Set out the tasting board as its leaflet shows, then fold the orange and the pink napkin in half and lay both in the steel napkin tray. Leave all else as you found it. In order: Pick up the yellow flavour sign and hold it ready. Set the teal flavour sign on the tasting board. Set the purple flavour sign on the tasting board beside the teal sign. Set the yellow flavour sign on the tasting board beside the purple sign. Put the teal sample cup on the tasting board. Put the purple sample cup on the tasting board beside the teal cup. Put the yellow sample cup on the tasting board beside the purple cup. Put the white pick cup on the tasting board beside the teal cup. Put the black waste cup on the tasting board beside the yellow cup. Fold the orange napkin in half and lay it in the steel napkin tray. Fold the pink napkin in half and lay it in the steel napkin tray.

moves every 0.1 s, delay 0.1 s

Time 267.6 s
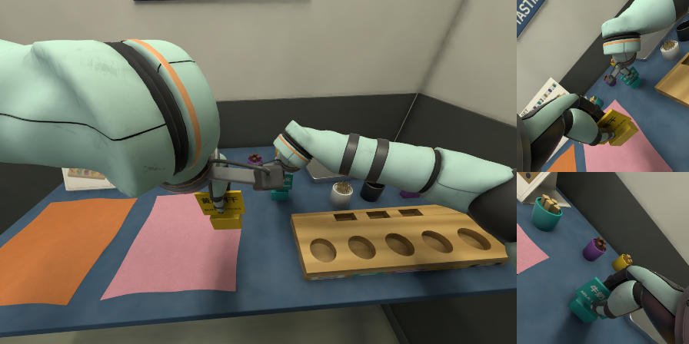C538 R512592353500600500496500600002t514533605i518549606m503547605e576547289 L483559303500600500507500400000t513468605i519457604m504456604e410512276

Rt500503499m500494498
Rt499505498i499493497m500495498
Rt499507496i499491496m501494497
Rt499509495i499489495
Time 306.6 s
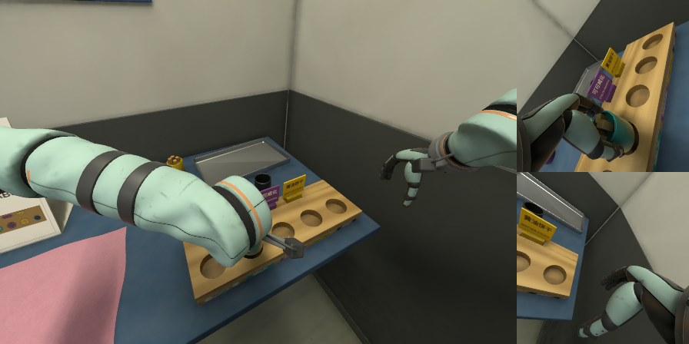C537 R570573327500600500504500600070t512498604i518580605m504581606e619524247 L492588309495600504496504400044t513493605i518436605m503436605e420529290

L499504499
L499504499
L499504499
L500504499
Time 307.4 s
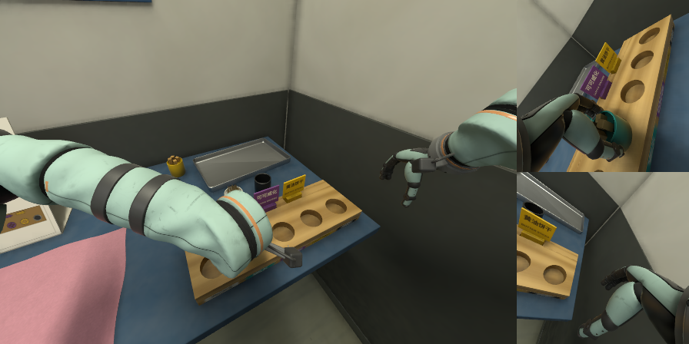C538 R570573327500600500504500600070t512498604i518580605m504581606e619524247 L493593309495600504496504400044t513493605i518436605m503436605e421532291

L499501498
L499500499
hold
hold
Lt500485499i500510499m500505499
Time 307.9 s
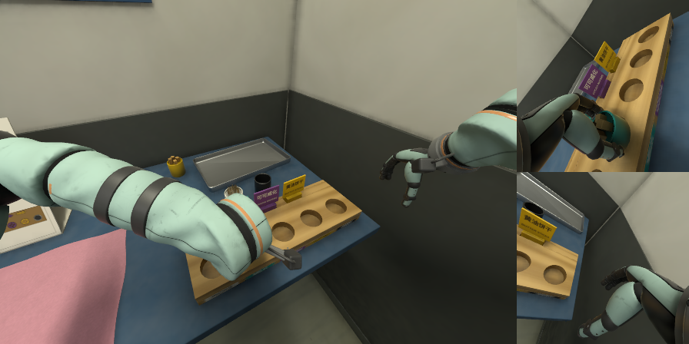C537 R570573327500600500504500600070t512498604i518580605m504581606e619524248 L492593309495600504496504400044t513493605i518436605m503436605e421533292

Lt500499500i500500501m500501500
Lt500501500i500499500m500499500
Lt500502500i500499500m500499500
Lt500502500i500498499m500498500
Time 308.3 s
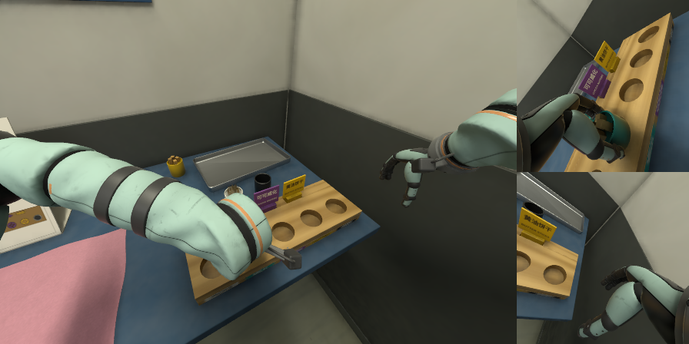C538 R570573327500600500504500600070t512498604i518580605m504581606e619524247 L492593309495600504496503400049t513496605i518434606m503435606e421533291

Lt500502500i500498500m500497500
Lt500507500i500489500m500488500
Lt500509500i500487500m500486500
Lt500505500
Lt500500499m500495499
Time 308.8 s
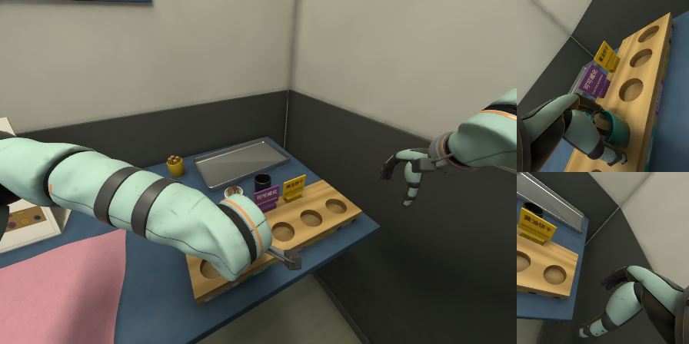C538 R570573327500600500504500600070t512498604i518580605m504581606e619524247 L492594309495600504496504400069t513504605i518422606m503422606e421533292

Lt500498500
hold
L499491499
L499479499
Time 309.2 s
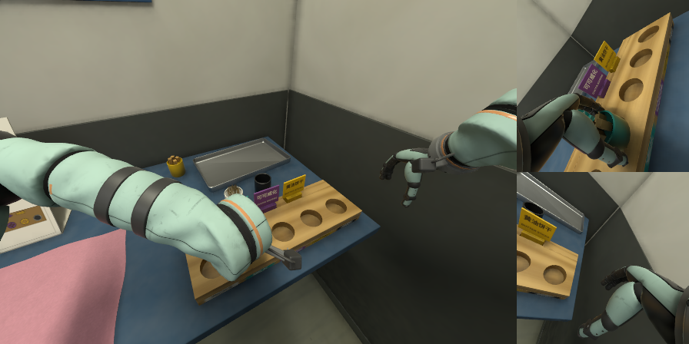C538 R570573327500600500504500600070t512498604i518580605m504581606e619524247 L492592309495600504496504400070t512502605i518420606m503420605e421532291

L497467500
L493460503
L482461509
L468469517499500499500e465502486
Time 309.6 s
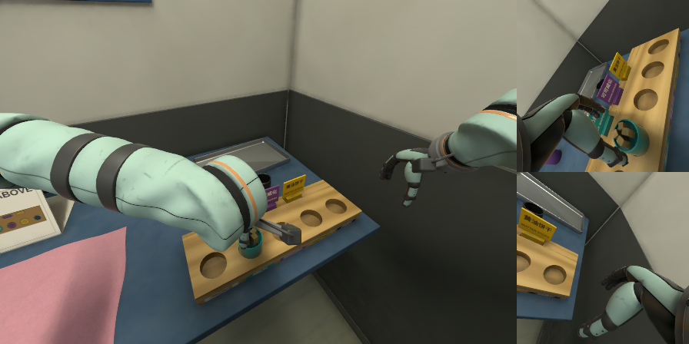C537 R570573327500600500504500600070t512498604i518580605m504581606e619524248 L487575312496600504496504400070t512502605i518420606m503420605e414524286

L459479523
L455488525
L454493525500500500500
L454496525
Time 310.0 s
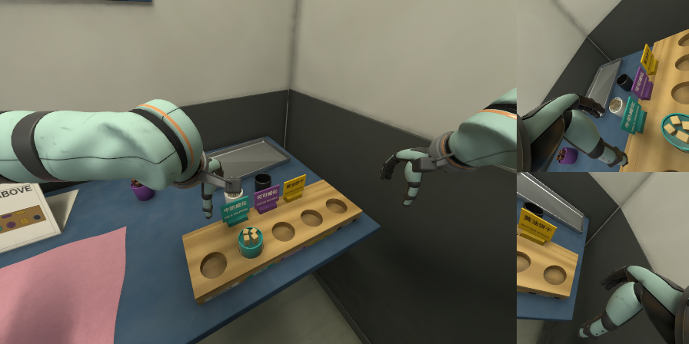C538 R570572326500600500504500600070t512498604i518580605m504581606e619524247 L470570322497600502496502400070t512502605i518420606m503420605e397528278

L454499525500500500500
L454501526500500499500
L455502526
L455504525500500500500
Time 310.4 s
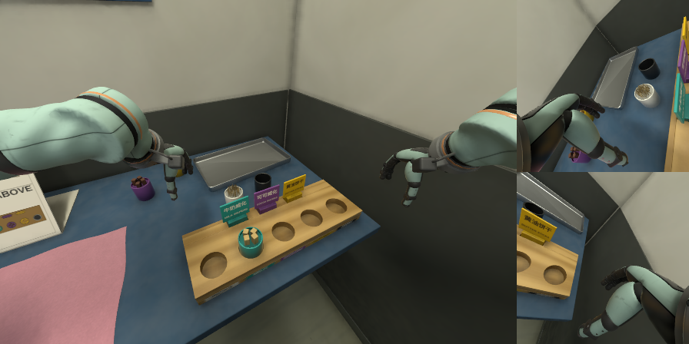C538 R570572327500600500504500600070t512498604i518580605m504581606e619524247 L449571334498600502495502400070t512502605i518420606m503420605e385534269

L455505525
L455506525500499499500
L455507525
L456508525500500500500
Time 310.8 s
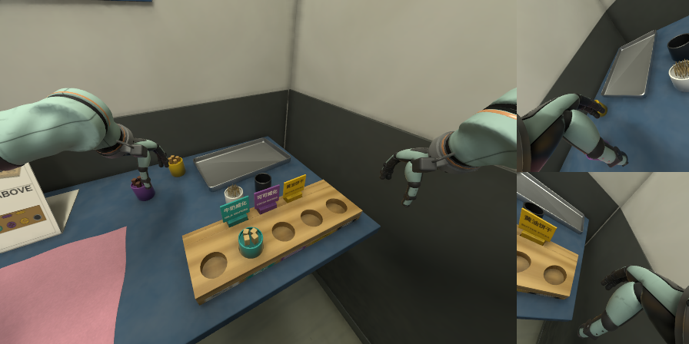C538 R570572327500600500504500600070t512498604i518580605m504581606e619524247 L426575347499600501496501400070t512502605i518420606m503420605e380538264

L458510524500500500500
L460511523
L466512519500500500500
L477511513
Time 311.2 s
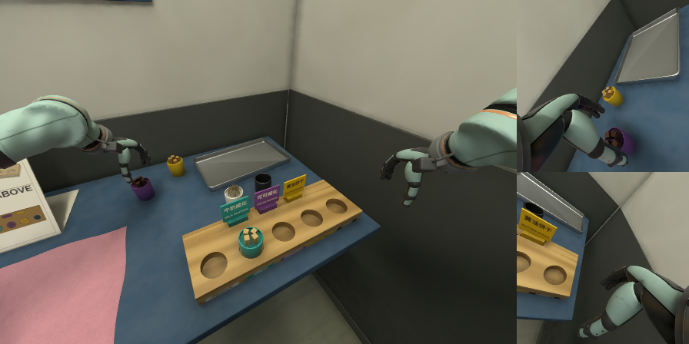C538 R570572326500600500504500600070t512498604i518580605m504581606e619524247 L411580355500600500496500400070t512502605i518420606m503420605e380542264

L488508507
hold
hold
hold
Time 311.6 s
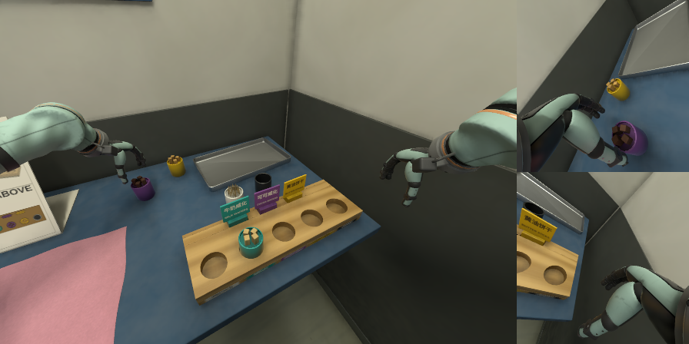C538 R570572326500600500504500600070t512498604i518580605m504581606e619524247 L407583357500600500496500400070t512502605i518420606m503420605e380543264

hold
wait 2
L502498499
hold
hold
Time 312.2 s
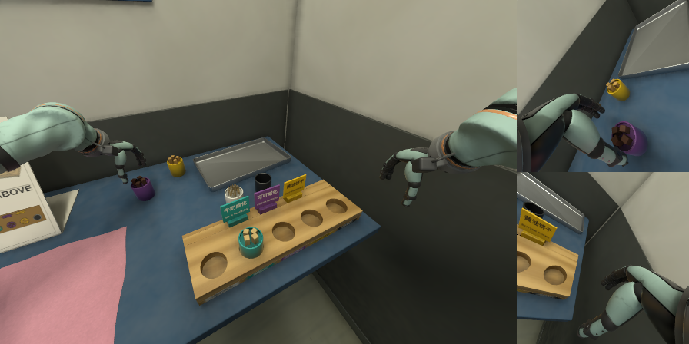C538 R570572326500600500504500600070t512498604i518580605m504581606e619524247 L408583357499600500496500400070t512502605i518420606m503420605e380543264

hold
L500508499500500499500t500496500i500504500m500505500
L500518498
L500522498t500496500i500504500m500505500
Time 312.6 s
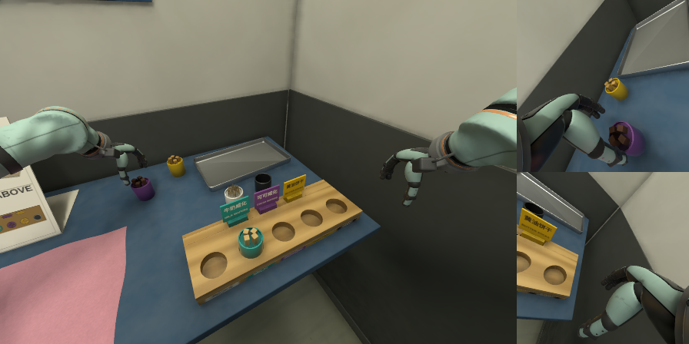C538 R570572326500600500504500600070t512498604i518580605m504581606e619524247 L408587357500600500496500400064t513499605i518423606m503423605e379545264

L500523499t500496500i500504500m500505500e501507503
L500521499t500496500i500504500m500505500e502505504
L500515499t500496500i500504500m500505500
L501507499t500496500i500504500m500505500
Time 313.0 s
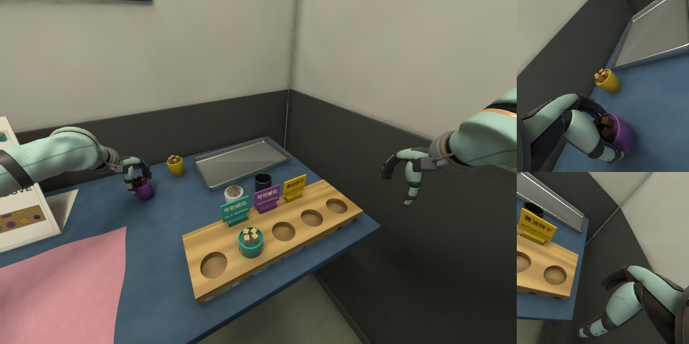C538 R570572326500600500504500600070t512498604i518580605m504581606e619524247 L408596357500600500496500400055t513495605i518427606m503429605e379547264

Lt500496500i500504500m500505500
L500499499t500501500i500504500m500505500
Li500505500m500505500
Li500505500m500499500
Lt500501500i500505500
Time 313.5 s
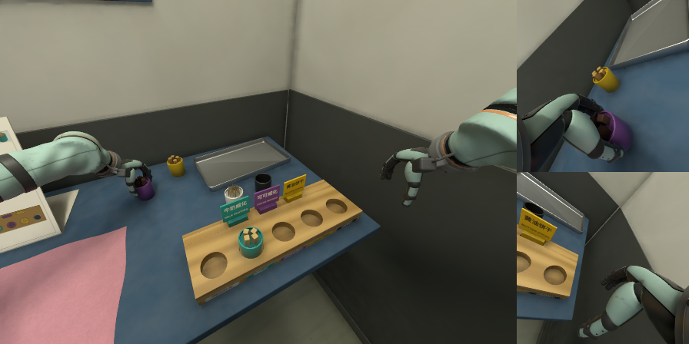C538 R570572326500600500504500600070t512498604i518580605m504581606e619524247 L408597357500600500496500400049t513495605i518433606m503434605e379547265

L500498498i500501500m500501500
Lt501489500i500506499m500505499
Lt501478498i499512498m500509499
Lt502471495i499517496m500509498
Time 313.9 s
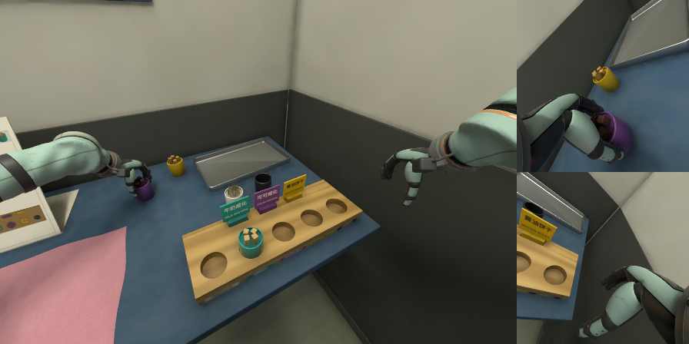C538 R570572326500600500504500600070t512498604i518580605m504581606e619524247 L408597357500600500496500400047t513494605i518435605m503435605e379547264

Li499517496
Lt502471494i499519495m501511497
L501497499
L502490498t501472495
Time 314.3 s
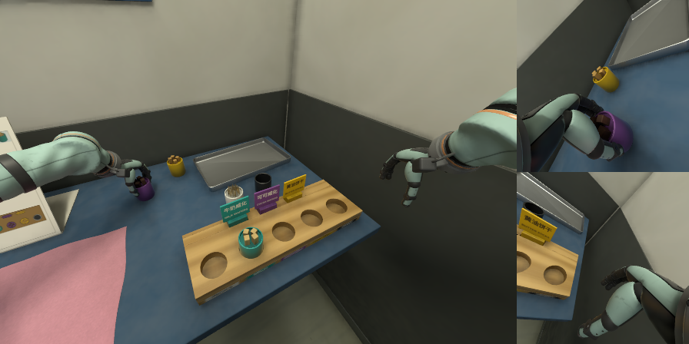C538 R570572326500600500504500600070t512498604i518580605m504581606e619524247 L408597357500600500496500400045t513493605i518435605m503435605e379547264

L505482497
L517477493
L529476488
L537475485
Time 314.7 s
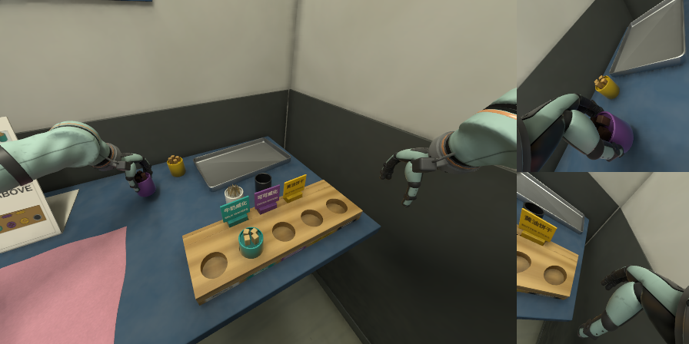C538 R570572326500600500504500600070t512498604i518580605m504581606e620524247 L415589354500600500496500400045t513493605i517436605m503436605e380544264

L541475483
L543477483
L544479483
L544480482
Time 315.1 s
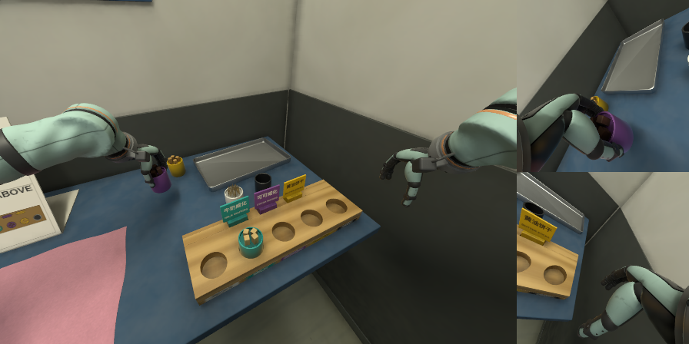C538 R570572326500600500504500600070t512498604i518580605m504581606e619524247 L434579348500600500496500400045t513493605i517436605m503436605e383540268

L545480482
L545481482
L545482482e521487517
L546484481
